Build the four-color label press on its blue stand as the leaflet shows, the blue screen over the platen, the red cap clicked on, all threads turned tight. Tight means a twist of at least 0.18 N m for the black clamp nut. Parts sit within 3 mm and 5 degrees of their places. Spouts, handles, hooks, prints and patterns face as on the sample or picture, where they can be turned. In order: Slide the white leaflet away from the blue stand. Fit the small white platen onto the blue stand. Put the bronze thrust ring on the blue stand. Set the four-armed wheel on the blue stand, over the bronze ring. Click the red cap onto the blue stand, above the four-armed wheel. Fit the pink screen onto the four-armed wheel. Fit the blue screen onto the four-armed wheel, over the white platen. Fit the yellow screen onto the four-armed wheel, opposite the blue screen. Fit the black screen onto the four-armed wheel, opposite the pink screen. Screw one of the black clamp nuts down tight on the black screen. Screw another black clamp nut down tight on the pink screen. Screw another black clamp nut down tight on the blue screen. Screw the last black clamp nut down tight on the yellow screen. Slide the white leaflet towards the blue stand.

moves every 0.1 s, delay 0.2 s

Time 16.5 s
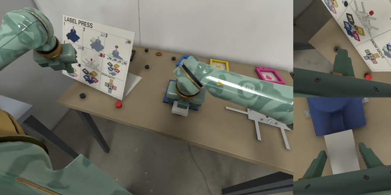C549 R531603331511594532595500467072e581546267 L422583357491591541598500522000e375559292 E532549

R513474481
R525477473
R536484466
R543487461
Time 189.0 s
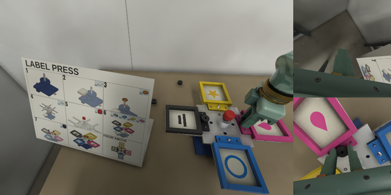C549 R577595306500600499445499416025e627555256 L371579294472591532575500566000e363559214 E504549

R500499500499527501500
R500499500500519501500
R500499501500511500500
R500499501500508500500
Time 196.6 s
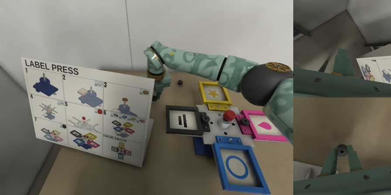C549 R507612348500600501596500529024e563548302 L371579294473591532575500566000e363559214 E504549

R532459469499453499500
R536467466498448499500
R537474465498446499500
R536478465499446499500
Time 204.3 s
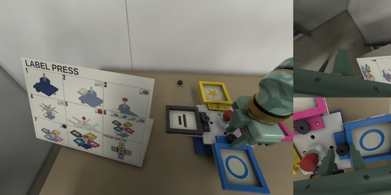C549 R560594292499600500504500400035e626545261 L371579294472591532575500566000e363559214 E504549

R500500500500444500500
R500500500500444500500
R500499500500444500500
R500499500500444500500
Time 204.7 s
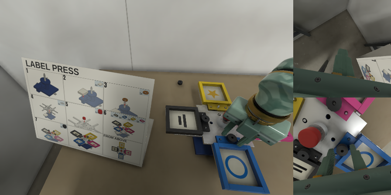C549 R560594292500600500577500436035e626542262 L371579294472591532575500566000e363559214 E504549

R500500500500445500500
R500500499500444500500e499490501
R500499499501444500500
R501499500501444500500
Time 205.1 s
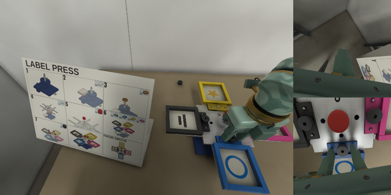C549 R560594292500600500599501514035e626539262 L371579294472591532575500566000e363559214 E504549

R501500500500444500500
R500500500500445499500
R500499500500444499500
R500499499500444500500
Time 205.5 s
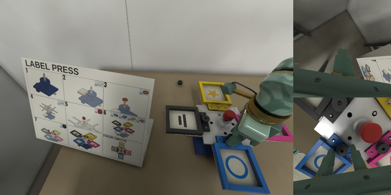C549 R560594292499600500556500583035e626535261 L371579294472591532575500566000e363559214 E504549

R500500499500444500500
R500500499500444500500e499491500
R500499500500444500500
R500499500500445500500
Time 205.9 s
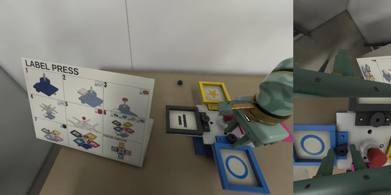C549 R560594292500600500475500597035e626533262 L371579294472591532575500566000e363559214 E504549

R500500500500444500500
R500500500500444500500
R500500499500444499500
R500500499500446499500
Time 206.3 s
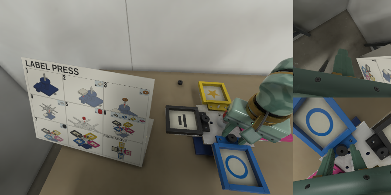C549 R560594292499600500412499547035e625529262 L371579294472591532575500566000e363559214 E504549

R500500500500459500500
R501500500500476500465
R501500500500496500500
R500500500500514500500e500497500
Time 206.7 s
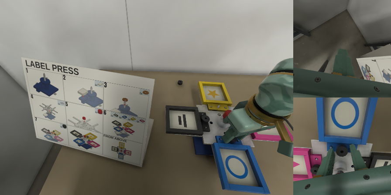C549 R560594292500600500403500474035e625527262 L371579294472591532575500566000e363559214 E504549

R499500500500534500500
R500499499500548500500
R500500499500554500500
R500499499500556500500
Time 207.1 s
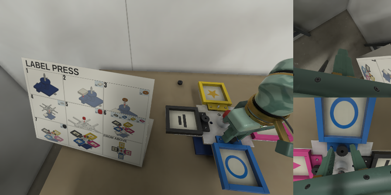C549 R560594292500600500400500492033e625527262 L371579294472591532575500566000e363559214 E504549

R500499500500556500500
R500499500500556500500
R500499500500556501500
R500499500500556501500
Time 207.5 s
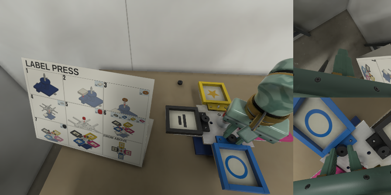C549 R560594292500600500426500567024e625530262 L371579294472591532575500566000e363559214 E504549

R500499499500556500500e500504500
R500499500500556500500
R500499500500555500500
R500499500500556500500
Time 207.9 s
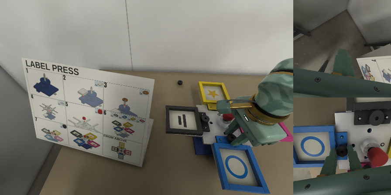C549 R560594292500600500501500600024e626533262 L371579294472591532575500566000e363559214 E504549

R500499500500556500500
R500499500500556500500
R500499500500556500500e499504501
R500499500500556500500
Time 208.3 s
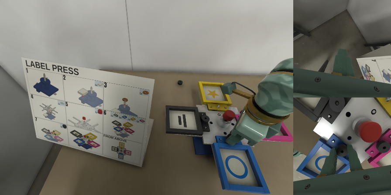C549 R560594292500600500575500567024e626537262 L371579294472591532575500566000e363559214 E504549

R500499500500556500500
R500499500500556500500
R499499500500556500500
R499499500501556500500
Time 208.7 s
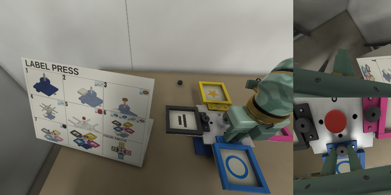C549 R560594292500600500599500489024e626539262 L371579294472591532575500566000e363559214 E504549

R500499500501556500500
R500499500500556501500e501505498
R500499500500556501500
R500499500501555500500
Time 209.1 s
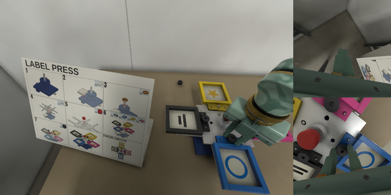C549 R560594292500600500559500419024e626543262 L371579294472591532575500566000e363559214 E504549

R500499500500556500500
R500499500500554500500
R500499500501541500500
R500499500501526500500
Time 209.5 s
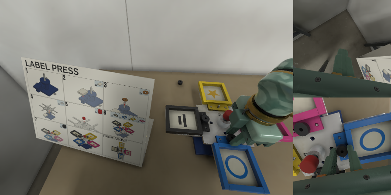C549 R560594292500600500479500402024e625546262 L371579294472591532575500566000e363559214 E504549

R500499500500513500500
hold
hold
R500499500500491500511
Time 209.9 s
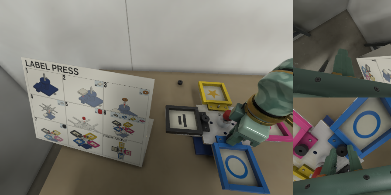C549 R560594292500600500439500421024e625549262 L371579294472591532575500566000e363559214 E504549

R500498500500481500500
R500498500500465500500
R500500499500452500500
R500500499500445500500
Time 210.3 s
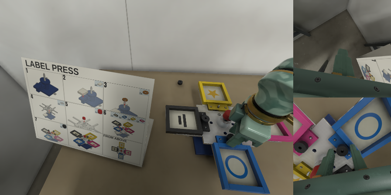C549 R560594292500600500450500413035e625548262 L371579294472591532575500566000e363559214 E504549

R500499499501444500500
R500499500501444500500e500488500
R500500500500445500500
R500500500500444500500
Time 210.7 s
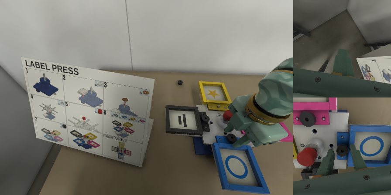C549 R560594292500600500525500403035e626545261 L371579294472591532575500566000e363559214 E504549

R500500499500444500500
R500499499500445499500
R500499500500444499500
R500500500500444500500
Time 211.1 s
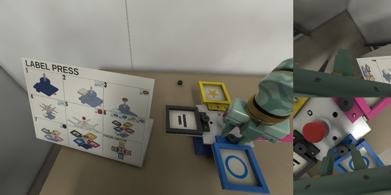C549 R560594292499600500588501453035e626541261 L371579294472591532575500566000e363559214 E504549

R500500499500444500500
R500499499500444500500
R500499500500444500500e500490500
R500500500500444500500
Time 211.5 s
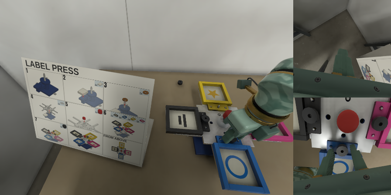C549 R560594292500600500594500535035e626538262 L371579294472591532575500566000e363559214 E504549

R500500500500444500500
R500499500500445500500
R500499499500445500500
R500500499500444500500
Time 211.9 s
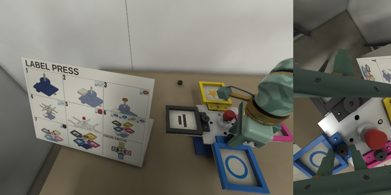C549 R560594292500600500537500593035e626534262 L371579294472591532575500566000e363559214 E504549

R501500500500443500500
R501499500500443500500e498489500
R500499500500444500500
R500500499500445500500
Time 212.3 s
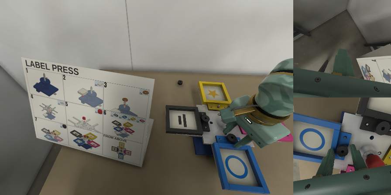C549 R560594292500600500456500590035e626532262 L371579294472591532575500566000e363559214 E504549

R500500499500445500500
R500499500500444500500
R500499500500447499500
R500500500500459499500
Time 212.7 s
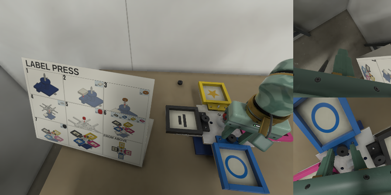C549 R560594292499600500404499527035e625528262 L371579294472591532575500566000e363559214 E504549

R500501500500475500465
R500501499500495500500
R500500499500514500500
R500500499500534500500
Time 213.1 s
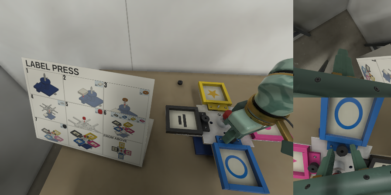C549 R560594292500600500405500468034e625527262 L371579294472591532575500566000e363559214 E504549

R500500499500549500500
R500499499500554500500
R500499499500556500500e501505500
R500499499500556501500
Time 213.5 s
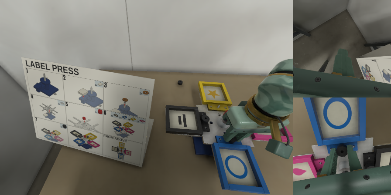C549 R560595292500600500401500511023e625529262 L371579294472591532575500566000e363559214 E504549

R500499499500556501500
R500499499500556501500
R500499500500556500500
R500499500500555500500e500503500
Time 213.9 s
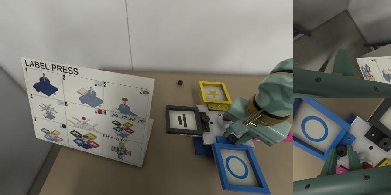C549 R560594292500600500442500581023e626531262 L371579294472591532575500566000e363559214 E504549

R500499500500555500500
R500499500500556500500
R500499500500556500500
R500499500501556500500
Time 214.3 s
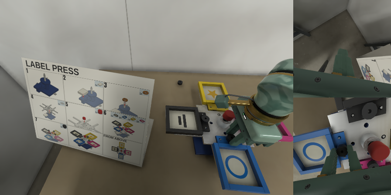C549 R560595292500600500521500598023e626534262 L371579294472591532575500566000e363559214 E504549

R500499500501556500500
R500499500500556500500
R499499500500556501500e500504500
R499499500501556501500
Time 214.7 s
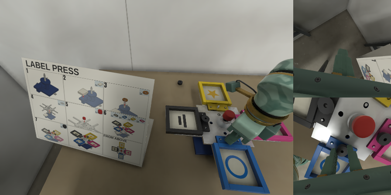C549 R560595292500600500587500550023e626538262 L371580294472591532575500566000e363559214 E504549

R500499500500556500500
R500499500500556501500
R500499500501556501500
R500499500500556500500
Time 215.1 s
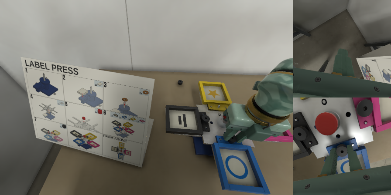C549 R560594292500600500595500468023e626540262 L371579294472591532575500566000e363559214 E504549

R499499500500556500500
R499499500501556501500
R500499500501556501500e500505498
R500499500500555501500
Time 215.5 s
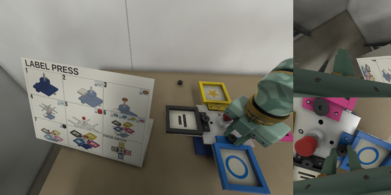C549 R560594292500600500540500408023e626544262 L371579294472591532575500566000e363559214 E504549

R500499500500553500500
R500499500500542500500
R500499500500527500500
R500499500500513500500
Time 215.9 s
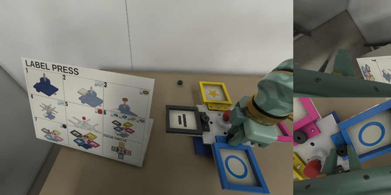C549 R560595292500600500460500408023e625547262 L371579294472591532575500566000e363559214 E504549

hold
hold
R500499500500491500512
R500499500500481500500
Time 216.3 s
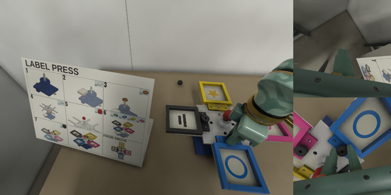C549 R560595292500600500439500421023e625548262 L371579294472591532575500566000e363559214 E504549

R500498500500465500500
R500499499500452500500
R500500499500446500500
R500500499501444500500
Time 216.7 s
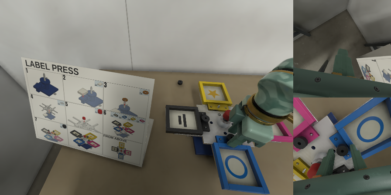C549 R560594292500600500464500407035e625547262 L371579294472591532575500566000e363559214 E504549

R500499499500444500500
R500499499500444499500
R500500500500444500500
R500500500500444500500e500489500
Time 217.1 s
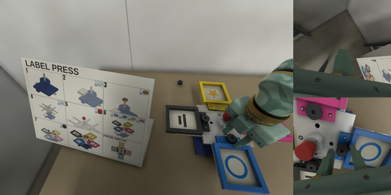C549 R560594292500600500544500410035e626543261 L371579294472591532575500566000e363559214 E504549

R500499500501445500500
R500499499500444500500
R500500499500444500500
R500500500500444500500
